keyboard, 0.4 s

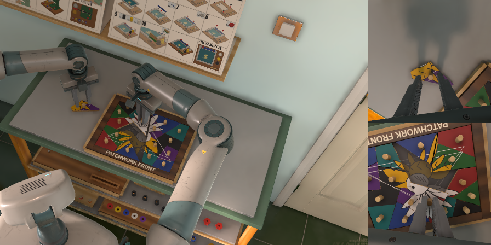R -20 1376 914, -1 100 0, -76 -1 65, 11. L -257 1395 992, -1 100 0, 90 1 43, 36. Base. Camera 1451, 8 83 55, 100 -10 0

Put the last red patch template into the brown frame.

R> d2 x11 L> d2 s1
